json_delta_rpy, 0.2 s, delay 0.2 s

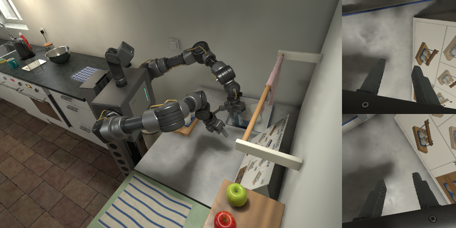R 591 -16 161, 45 15 -88, 77 -56 30, 45. L 660 90 161, 20 -25 -95, 81 -50 31, 44. Base. Camera 671 -802 1026, -31 68 -66, 94 29 -14

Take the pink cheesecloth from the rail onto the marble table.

{"right": {"position": {"x": 0.6, "y": -0.1, "z": 0.1}}, "base": {"forward": 0.1, "left": 0.0, "turn_left": 0.1}}
